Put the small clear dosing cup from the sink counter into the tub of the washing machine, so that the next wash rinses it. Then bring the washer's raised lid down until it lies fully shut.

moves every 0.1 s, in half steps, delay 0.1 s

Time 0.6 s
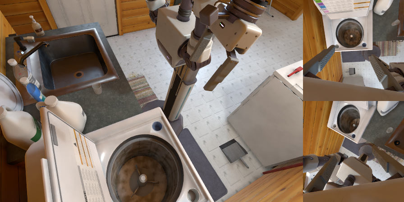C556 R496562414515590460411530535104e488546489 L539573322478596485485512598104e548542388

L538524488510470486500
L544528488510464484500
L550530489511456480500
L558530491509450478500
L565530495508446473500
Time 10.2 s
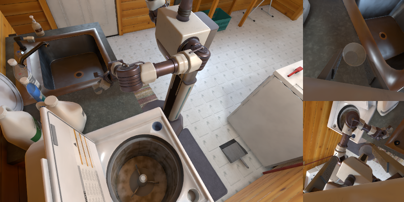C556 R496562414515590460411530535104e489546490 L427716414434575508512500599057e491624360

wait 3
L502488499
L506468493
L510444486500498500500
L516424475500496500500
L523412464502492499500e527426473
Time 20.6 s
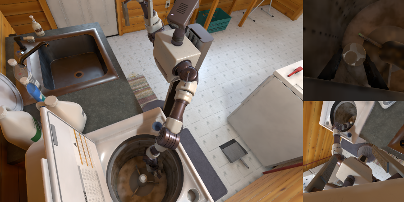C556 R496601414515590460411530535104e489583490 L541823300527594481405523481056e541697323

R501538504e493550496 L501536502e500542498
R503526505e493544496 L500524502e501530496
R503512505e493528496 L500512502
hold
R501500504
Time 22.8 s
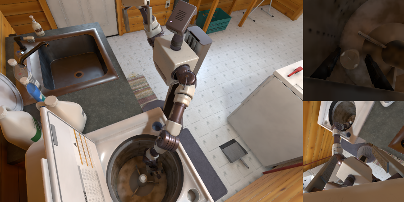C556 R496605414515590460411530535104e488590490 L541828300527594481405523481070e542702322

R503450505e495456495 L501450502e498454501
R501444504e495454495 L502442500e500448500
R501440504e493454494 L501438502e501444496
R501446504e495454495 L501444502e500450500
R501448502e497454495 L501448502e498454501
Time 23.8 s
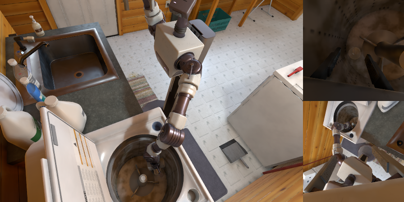C556 R496582414515590460411530535104e488569489 L541805300527594481405523481070e542679322

R503454505e497454495 L500452502e497458503
R501450504e497454495 L501450502e498454501
R501452504e497454495 L501452502e497456503
R501450504e497454495 L501448502e498452501
R501452504e497454495 L501450502e498454501
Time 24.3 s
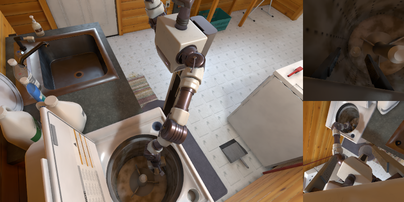C556 R496570414515590460411530535104e488557489 L541792300527594481405523481070e542667322

R501454504e499454496 L501452502e497458503
R501452504e499454496 L500450502e497456503
R503454505e499454496 L500452502e495456503
R503452505e497456495 L501450502e498454501
R501454504e497456495 L501454502e498458501
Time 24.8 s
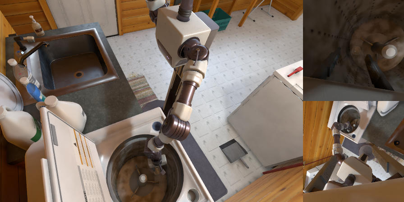C556 R496559414515591460411530535104e488546490 L541781300527594481405523481070e542656322

R501452504e497456495 L501450502e498456501
R501454504e497456495 L501452502e498456501
R503454505e497456495 L500450502e498456501
R501456504e497456495 L500454502e497460503
R501454504e497454495 L501452502e497458503
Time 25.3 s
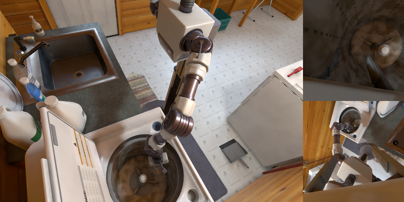C556 R496548414515590460411530535104e488535490 L541770300527594481405523481070e542645322

R501450504e497454495 L501450502e497456503
R503450505e497454495 L501450502e498454501
R503452505e497456495 L501450502e498456501
R501454504e497456495 L501452502e497456503
R501458504e497456495 L501456502e495462505
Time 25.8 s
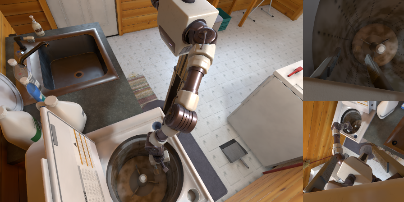C556 R496536414515590460411530535104e488523490 L541759300527594481405523481070e542634322

R501466504e501454496 L501464502e492468508
R503474505e501464496 L501472502e494476507
R503484505e499478496 L500482502e495486505
R503492505
hold
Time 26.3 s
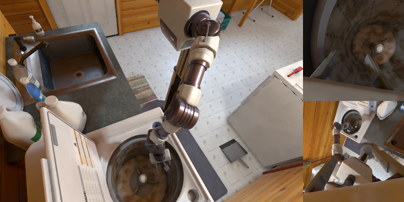C556 R496530414515590460411530535104e489514490 L541752300527594481405523481070e542626322

hold
R501498504
hold
L501496502500500500534
L498484501
L490464500500500502500e518476486
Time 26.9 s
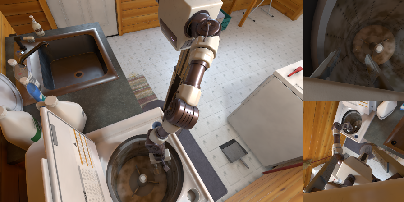C556 R496530414515590460411530535104e488514490 L541752300527594481405523481070e541626323

L480438497501500506500e537460474
L472416496503500507500e554450470
L466398494502500509500e563446470
L463386493502500509500e564450474
L461382493502500509500e554448480
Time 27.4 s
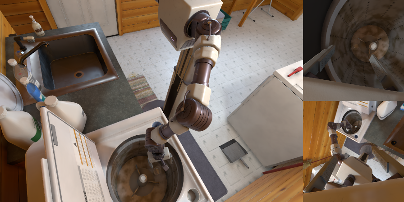C556 R496530414515590460411530535104e488514490 L536738299523596482404519481104e551616317

L459378492504498509500
L456380496504498509500
L453382499504498511500
L450382503505500514500e516442493
L449386508507498516500e516444493
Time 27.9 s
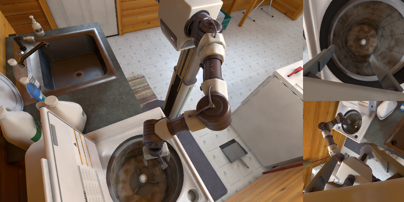C556 R496530414515590460411530535104e488514490 L525710297515598484403512481104e562603313

L443386515506498520500
L437390522507498522500
L431392529509498525500
L429394532508498527500e510458502
L426396536508498529500e507454504
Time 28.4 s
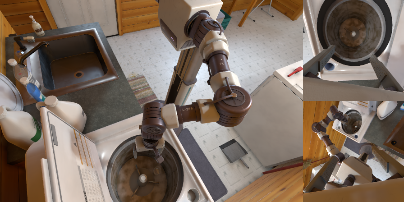C556 R496530414515590460411530535104e488514490 L511683300498599490402496480104e568592312

L426394536510498529500
L425394538510498529500
L428394536510498529500
L428396536510498529500
L426392536510498529500
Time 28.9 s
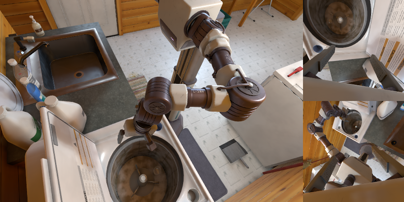C556 R496530414515590460411530535104e488514490 L494659308475597496406475477104e570583313

L426392536510500529500
L426392536509498531500e490470506
L424392533509498531500
L425396532508498529500
L417402521508500527500
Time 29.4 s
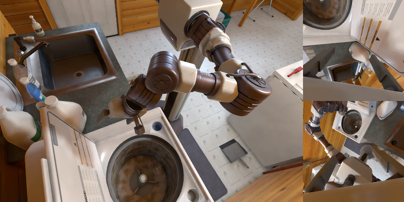C556 R496530414515590460411530535104e488514490 L475633315452588503415455473104e569577314

L409412509507498524500
L403426493507498522500
L402444481506498520500
L402458471505500515500
L403468465501500513500
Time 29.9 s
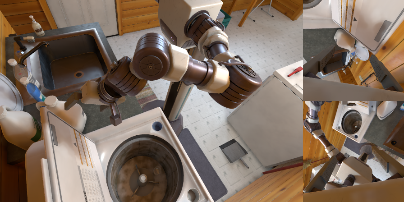C556 R496530414515590460411530535104e488514490 L454614316436577507425441469104e558572316

L410484462502498511500
L418500464500498508500
L439522473501498506500
L464542485
L491554496499500504500
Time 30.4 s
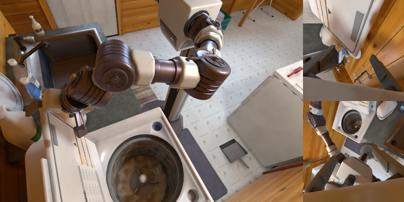C556 R496530414515590460411530535104e489514490 L434611308431572509430437467104e540570321

L506550501
L509534504
L507516504
hold
hold
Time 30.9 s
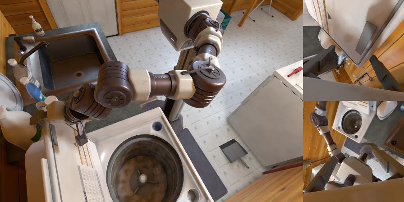C556 R496530413515591460411530535104e489514490 L432621306429570509431435467104e542577319

hold
hold
hold
L505498503
hold
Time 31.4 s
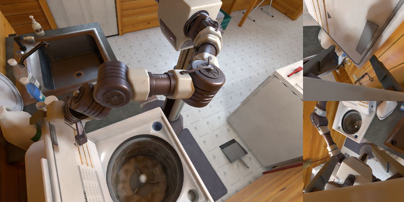C556 R496530414515590460411530535104e488514490 L431622306430570509431435467104e542577319

hold
hold
L504498507500500500476
L515496514502500499500
L532494522504502499500
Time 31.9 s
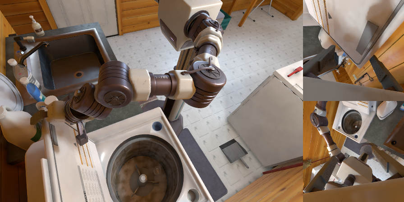C556 R496530414515590460411530535104e488514490 L432622307429570509431435467104e542577319

L546492529506504499500
L560494535509506498500
L569498539509506496500e552502488
L573496540512506495500
L576492543512506493500
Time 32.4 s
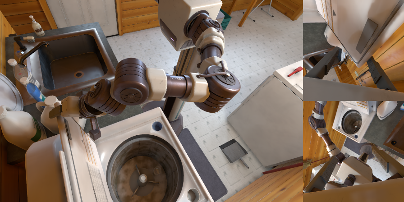C556 R496530414515590460411530535104e489514490 L441620312430570514430437466080e552578316

L580488546514508491500
L587486551517508488500
L596492556518508484500
L603506559519506482500
L607526558517504479500
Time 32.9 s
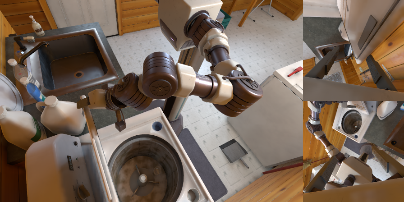C556 R496530414515590460411530535104e488514490 L460619321436573525424446463080e566579314

L606544556515502481500
L603556553512502482500
L591562548510502486500
L588566545508502485500
L582574544505500487500
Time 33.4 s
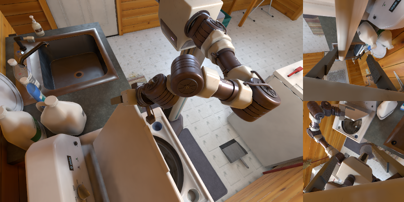C556 R496530414515590460411530535104e488514490 L487629335449578536416464459080e583586314

L581580542505500487500
L575584538502500490500
L569588537502500490500
L564592534500500492500
L559594530499500494500
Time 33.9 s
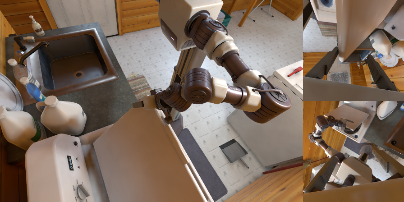C556 R496530414515590460411530535104e488514490 L506649344457582538413474458081e598593317

L553598527497498497500
L548598524
L542600520493500503500
L537598517493500504500e523514514
L528594513492498506500e518512512
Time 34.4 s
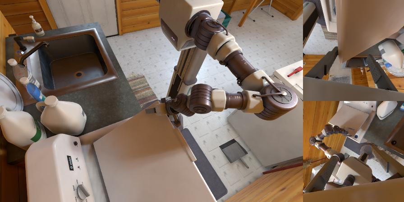C556 R496530414515590460411530535104e488514490 L520673351459584537412476458081e608597321

L522590509492498508500e510512509
L515580508489498510500
L509574504489498512500
L506568501489498512500
L502564500490498514500
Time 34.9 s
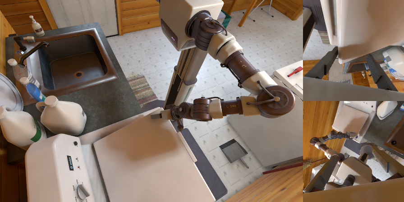C556 R496530414515591460411530535104e488514490 L528695354454583531415468459082e610599322

L500558500490498514500
L499550498490498514500
L502536500491498512500
L509524504
L519512508497500505500
